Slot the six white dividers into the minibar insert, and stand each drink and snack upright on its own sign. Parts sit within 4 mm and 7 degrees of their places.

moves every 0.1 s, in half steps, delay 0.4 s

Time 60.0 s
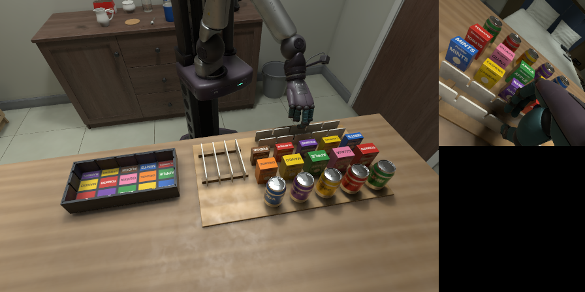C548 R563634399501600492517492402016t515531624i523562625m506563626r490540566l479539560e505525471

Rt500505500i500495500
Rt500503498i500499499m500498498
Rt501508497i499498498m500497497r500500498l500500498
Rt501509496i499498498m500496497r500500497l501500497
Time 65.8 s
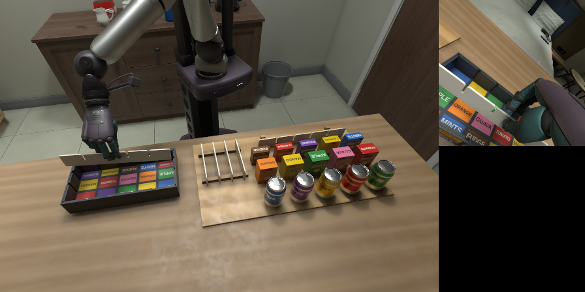C548 R422624359497600494518494402000t515539624i523554625m506553625r490543556l478542551e475535440

hold
hold
hold
hold
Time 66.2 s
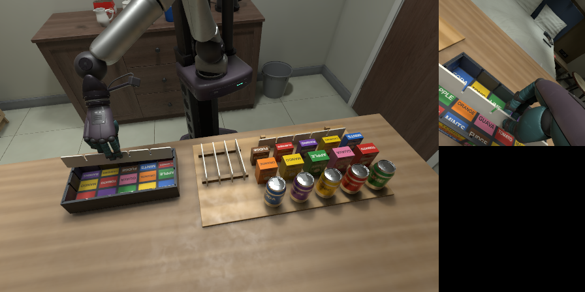C548 R423626360498600493523493403000t515539624i523554625m506553625r490543556l478542551e474535441

R499498503499504498500
R499500503499506498500
R499500503499506498500
R499498503
hold
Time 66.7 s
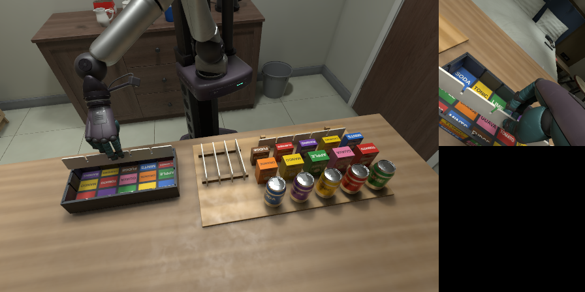C548 R423626360499600492525493403000t515540624i523554625m506554625r490543556l478542551e473535441

hold
hold
R501504502
R501512502
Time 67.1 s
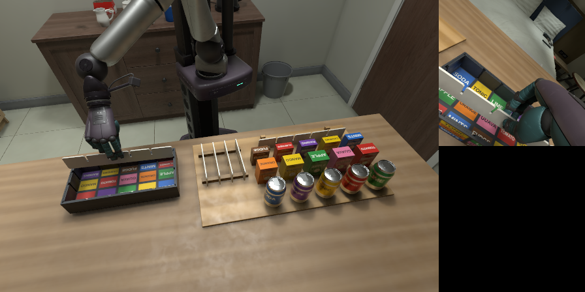C548 R423627361500600492521492403000t515540624i523554625m506554625r490543556l478542551e473535441

R503518503
R505520502499500498500
R503520503500500496500
R499520503500500494500
R498516501
hold
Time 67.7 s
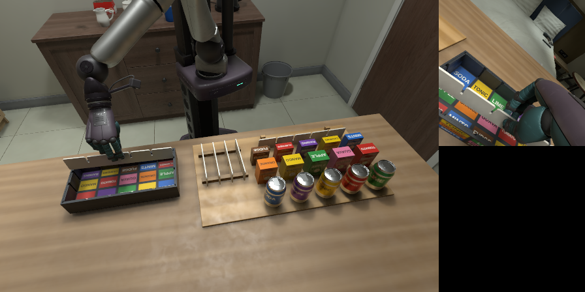C548 R423628361500600492521492403000t515540624i523554625m506554625r490543556l478542551e472536440

R501500502
hold
hold
hold
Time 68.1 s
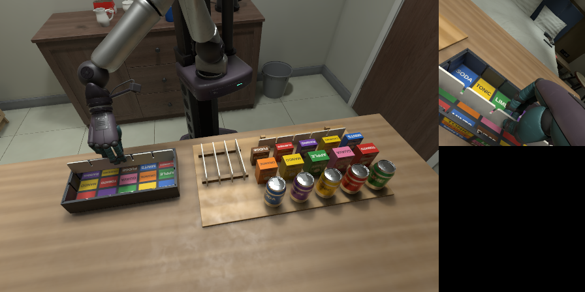C548 R423632361502600492521491403000t515540624i523554625m506554625r490543556l478542551e471537439

R499512503502500499500e499508487
R498526501501500497500e494514481
R500538500
R498540501
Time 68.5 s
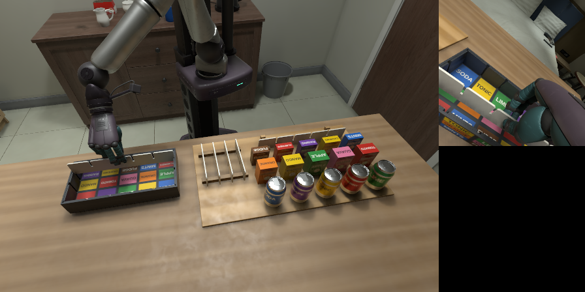C548 R423632361503600492521491403000t515540624i523554625m506554625r490543556l478542551e470537439

R499532503
R499522503
hold
hold
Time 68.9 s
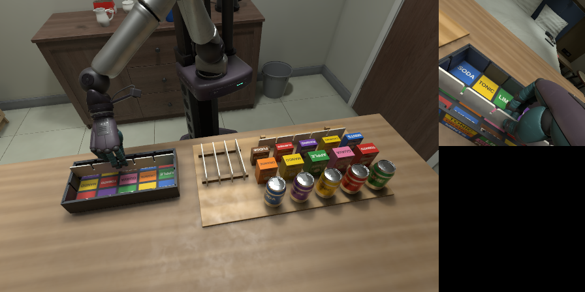C548 R423637360504600492521492403000t515540624i523554625m506554625r490543556l478542551e470539436

Ri499495498m500497499
R501500502
hold
Rt500506498i500497499
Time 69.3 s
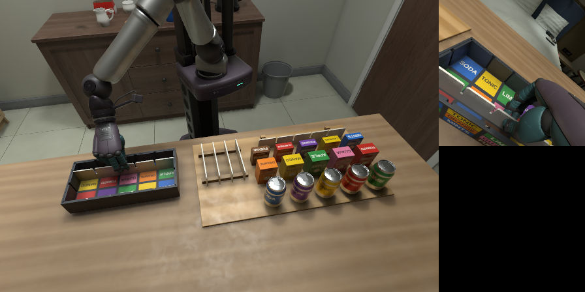C548 R423641360504600492521492403000t515540624i523554625m506554625r490543556l478542551e468541434

R501498502t500502500i500499500m500499500
R501494502t500499500i500501500m500501500
R501478502t500497500i500503500m500503500
R506460504t500495500i500505500m500505500
R530438510t500492500i500508500m500509500r500498504l500499504
R562430516t500494500m500507500r500499504l500499503
R602446524r500498507l501498505
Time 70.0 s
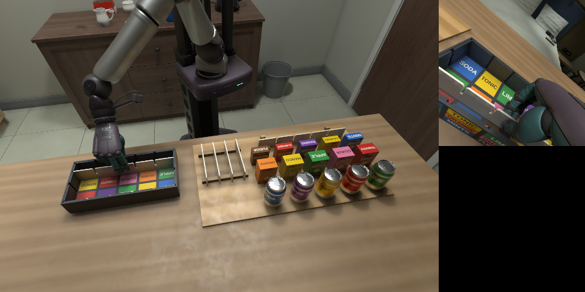C548 R423641360504600492521492403001t515538624i524555625m506554626r490543556l478542551e468541435

R630470530r500500504l500499502
R649490533r500500503l500500502
R653496534r500500502l500500502
R654500535500502500500r500500502
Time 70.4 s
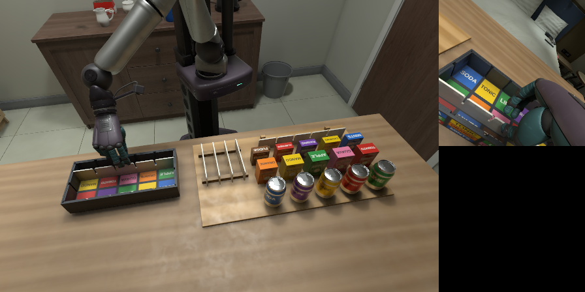C548 R427632361504600492521491403016t515531624i524562625m506562625r490542559l478541553e473536440

R652500534
R652500536r500499501l500500502
R652498534r500499501
R652498534500502500500
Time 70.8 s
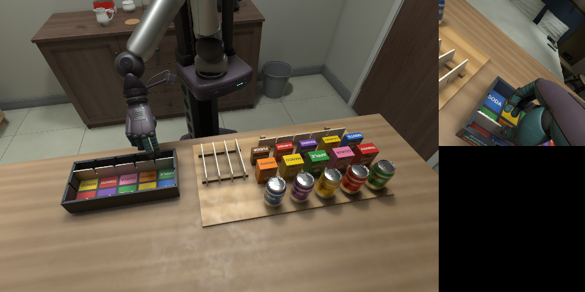C548 R452628366504600492521491403018t515530624i524563625m506564625r490541564l478540556e483528454

R649500533l501500501
R635500530
R621498527500500500500
R608498523
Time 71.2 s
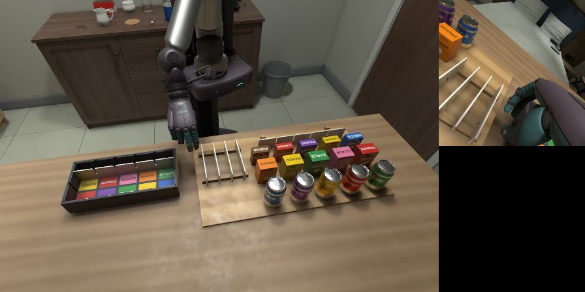C548 R479628372503600492520491402018t515530624i524563625m506564625r490540565l478540559e489524468

R603498521500502500500
R601498522
R604498523e547504516
R616498527e555506519
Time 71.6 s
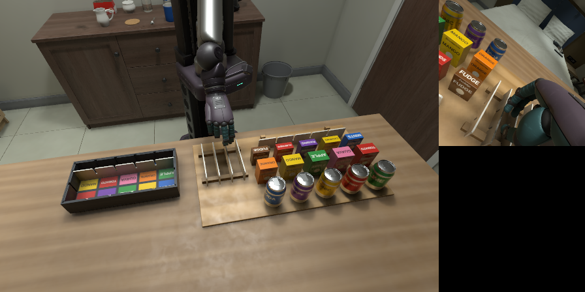C548 R503629377503600492519491402018t515530624i524563625m506564625r490540566l479540560e491523475

R625498528500502500500e567512523
R635498530e585518529
R644500531e596524535
R642506532e598530534
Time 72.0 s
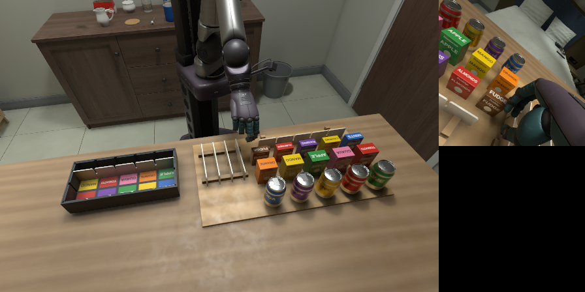C548 R521628380502600492518491402018t515530624i524563625m506564625r490540566l479540560e498523478

R633512531e592534530
R600522525e575532520
R564530515500500500500e558526509
R529526508e535518501
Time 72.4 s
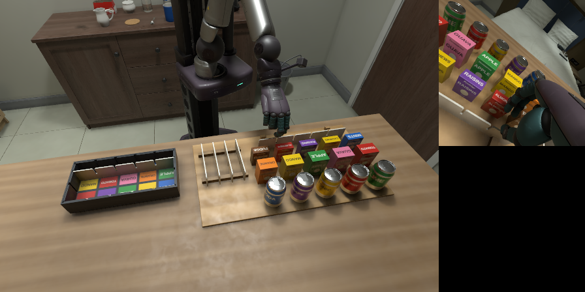C548 R544628385502600492518491402018t515530624i524563625m506564625r490540566l479540560e512526482

R510514503e517508500
Re504502500
hold
R498498501
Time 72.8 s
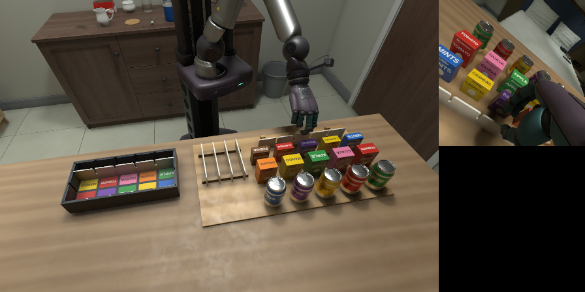C548 R564632389501600491517491402018t515530624i524563625m506564625r490540566l479540560e526532486

hold
hold
hold
R496498500
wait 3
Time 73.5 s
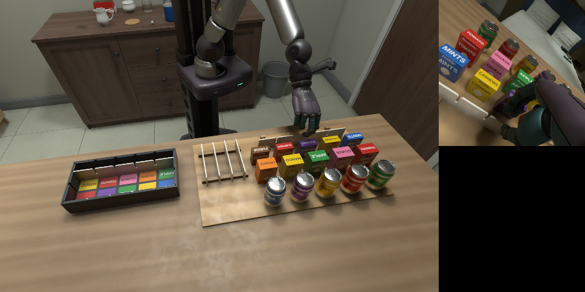C548 R566634389501600491517491402018t515530624i524563625m506564625r490540566l479540560e528533486

R496516501t500502500i500498500m500497500
R495530504t500504500i500495500m500495500
R495536504500502500500t500504500m500495500
R496530501t500504500i500495500m500495500
R496518501t500504500i500495500m500495500
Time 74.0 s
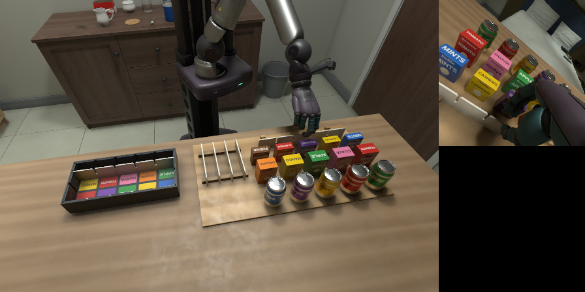C548 R565634389501600491518491402018t515530624i524563625m506563625r490540566l479540560e528533486

R496508501t500504500i500495500m500495500
R498502501t500504500i500495500m500494500
R498500501t500504500i500495500
Rt500502499i500499499m500499499
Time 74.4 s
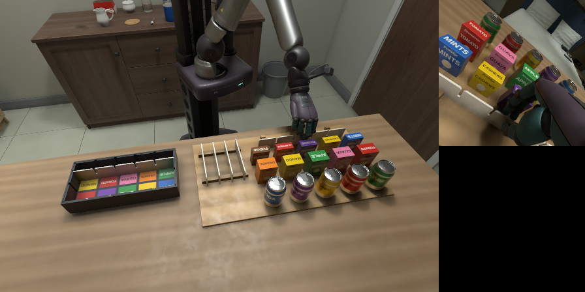C548 R565640390501600491517491402007t515535624i524558625m506557626r490540566l479540560e532535485

Rt501507497i499498498m499498497r500500498l500500498
Rt501509496i499497498m499497497r500500497
Rt501508497r500500497l501500497
Rt501507498m500495498r500500497
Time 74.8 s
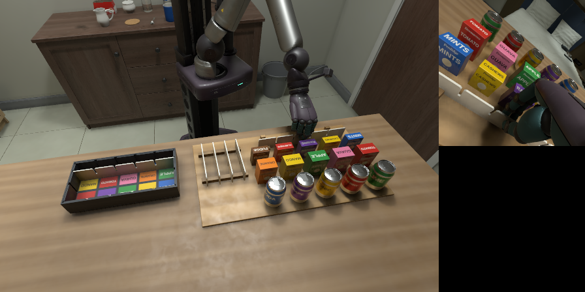C548 R565640390501600491517491402000t515537625i524553626m507553626r490540566l479540560e533535485

R498488501r500500497l501500498
R498472501r500500497l500500498
R493444499
R481416497r500501497l500500498
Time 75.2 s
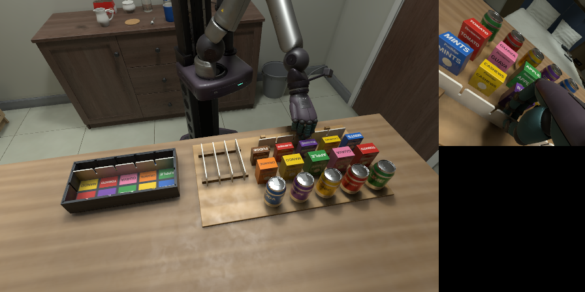C548 R565641390501600491517491402000t515539624i524553625m506553625r490540563l479540557e533535485

R454404488
R420410478m500497499r500501498l500501498
R388434467
R367462463500498500500r499501498l500501498
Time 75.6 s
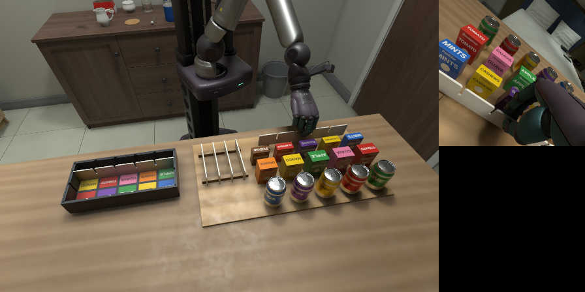C548 R565635389501600491517491402000t515538624i524553625m506553625r490540560l479540555e530534486

R357484460
R356494458501498502500
R359498459m499496498r500502499l500501499
R361500461
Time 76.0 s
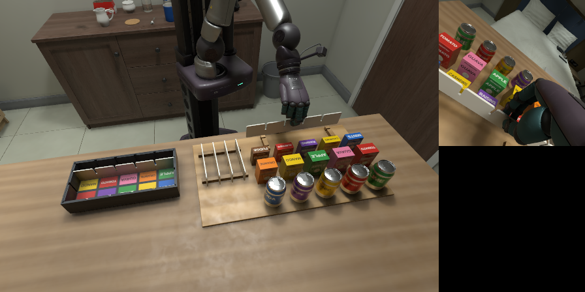C548 R550620385501600491517491402000t515539624i524553625m507553625r490541557l479541552e513527486

R364498462499498503500
R363498460
R361498459
R356498458499498503500
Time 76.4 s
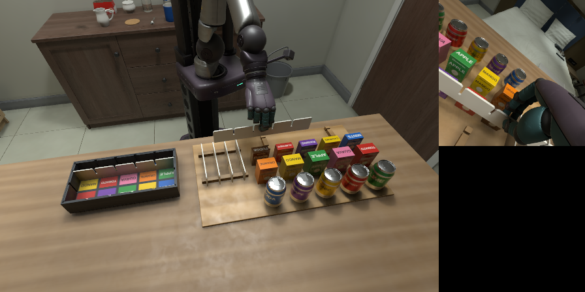C548 R525619378501600492518492402000t515539624i524553625m506553625r490542556l478542551e498523482

R354498457
R354498457499498503500
R354498457
R354498457499498503500e496518420
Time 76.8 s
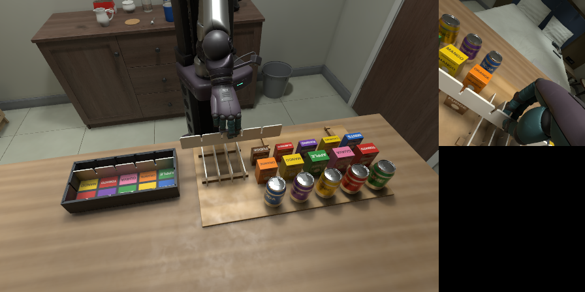C548 R502619371500600492519492402000t515539624i524553625m506553625r490543555l478542550e493523478

R354498457
R354500459499498503500
R354500459
R355500461499498503500
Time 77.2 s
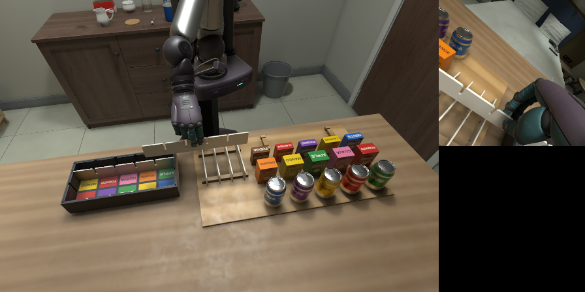C548 R476619364499600492520493402000t515539624i524553625m506553625r490543555l478542550e493524468

R360502461
R369510464501500502500
R389518471
R425526480
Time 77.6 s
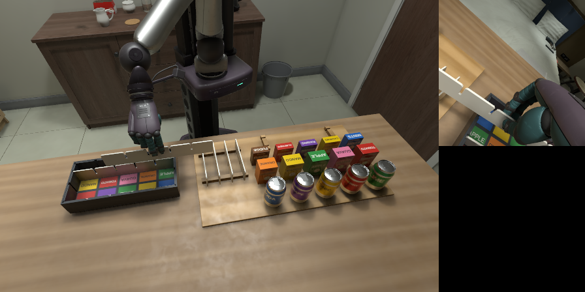C548 R451619357498600492521493402000t515539624i524553625m506553625r490543555l478542550e489529452

R457526489498500501500
R481518497
hold
hold
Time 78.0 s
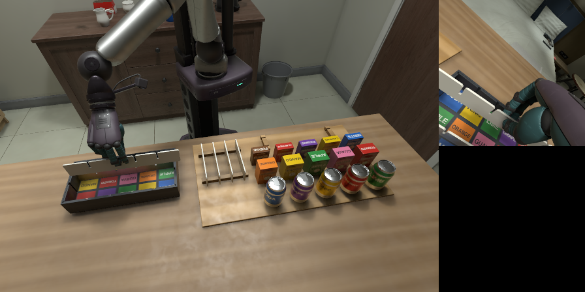C548 R428622350497600493521494403000t515539624i524553625m506553625r490543555l478542550e480536438

hold
hold
hold
R503498503
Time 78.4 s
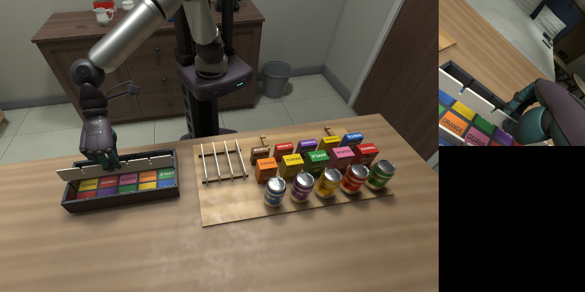C548 R425625349497600493522493403000t515539624i524553625m506553625r490543555l478542550e476539434

R504498505
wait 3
R499502503500502500500
R498508501498504501500
R498514501
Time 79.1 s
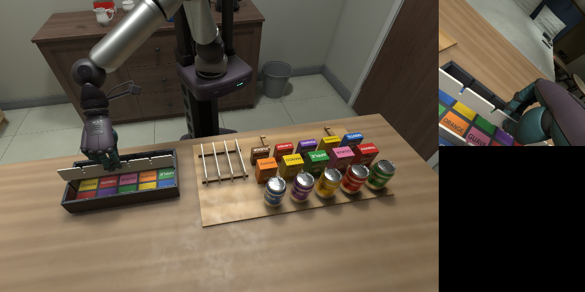C548 R425625350497600492521493403000t515539624i524553625m506553625r490543555l478542550e476539434

R501516502e503506490
R503518503
R506520504t500507498
R501520504500500496500
R497520503500500494500
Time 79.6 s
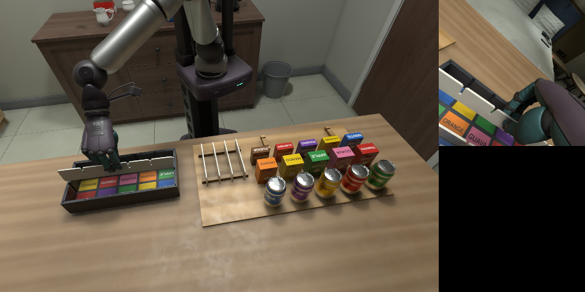C548 R425626349497600492520493402000t515539624i524553625m506553625r490543555l478542550e476539434

R498516501500500494500
hold
hold
hold
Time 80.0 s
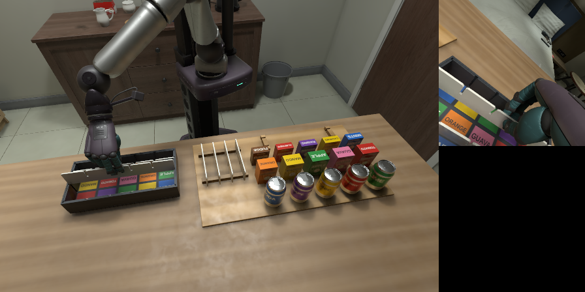C548 R425630350497600492520493402000t515538624i524553625m506553625r490543555l478542550e476540433

R501512504
R499526503
R499538503501500497500
R501540502
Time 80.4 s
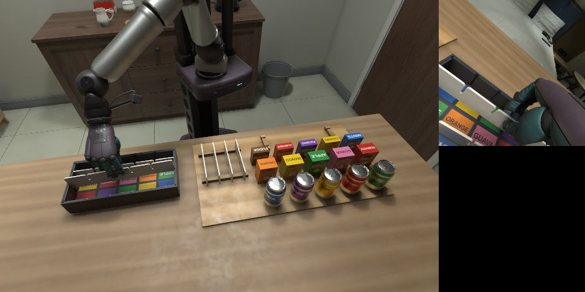C548 R425632349500600492519492402000t514538624i524553625m506553625r490543555l478542550e474541431

R499530503
R499520503
hold
R501502502
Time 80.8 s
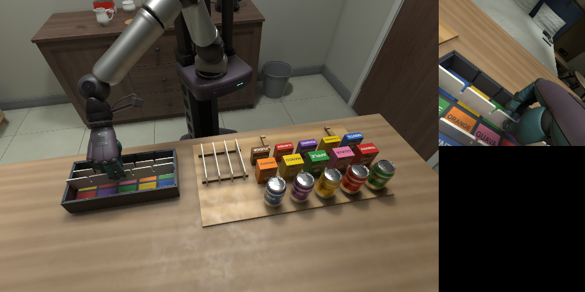C548 R425636349500600492520492402000t515538624i524553625m506553625r490543555l478542550e473543430

hold
hold
hold
Rt501506498m500497499
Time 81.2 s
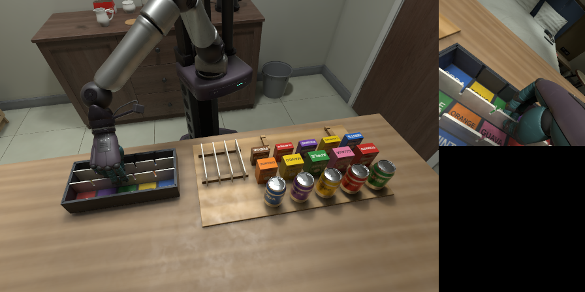C548 R425641349501600492520492402000t515538624i524553625m506553625r490543555l478542550e472544429

R499494503t500502500i500499500m500499500
R499478503t500499500i500501500m500501500
R504460505t500497500i500503500m500503500
R523440510500506500500t500495500i500505500m500505500
R545432516500518500500t500492500i500509500m500509500r500498504l500498504
R572446523502540499500t500495500r500499503l500499503
R587468528504562500500r500498506l501498505e605454564
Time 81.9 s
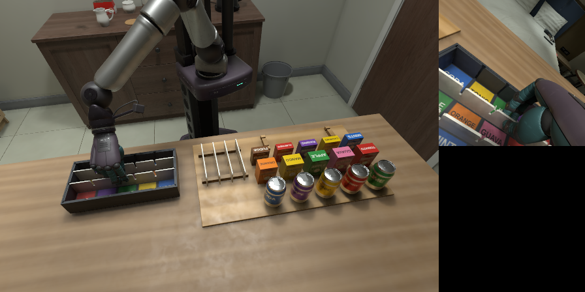C548 R425640349501600492519492402001t515537624i524554626m506553626r490543555l478542550e472544429

R589490529506574500500l501499502e617468557
R584496527504574500500l500500502e623486544
R577498525504572499500r500500502l500500502e627502531
R574498522502568499500r500500502e639520520
